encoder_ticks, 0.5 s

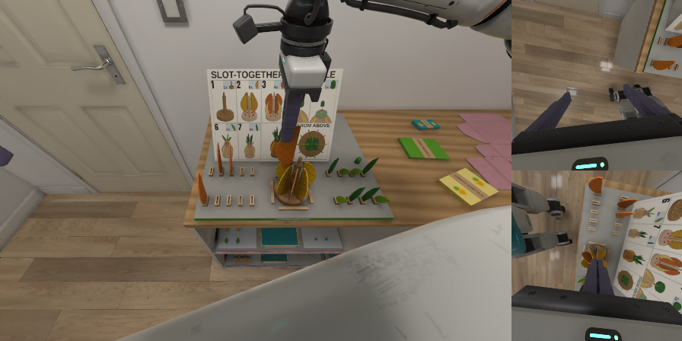R joints 111 44 -92 108 -72 98 -8, 413 -183 263, 0 0 -100, 96 -29 0, 2. L joints -27 130 37 94 125 -91 26, 434 356 330, 0 0 -100, 0 -100 0, 128. Torso joints 369. Base. Head -18 52. Camera 141 -23 530, 58 -19 -79, -31 -95 0
3307,2552,1006,3281,1231,3158,1955,2,1746,3525,2468,3113,3472,1012,2339,128,369,0,0,2048,1844,2642

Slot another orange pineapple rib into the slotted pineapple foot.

3219,2572,936,3335,1124,3051,1974,0,1746,3525,2468,3114,3471,1013,2340,128,369,0,0,2048,1844,2642
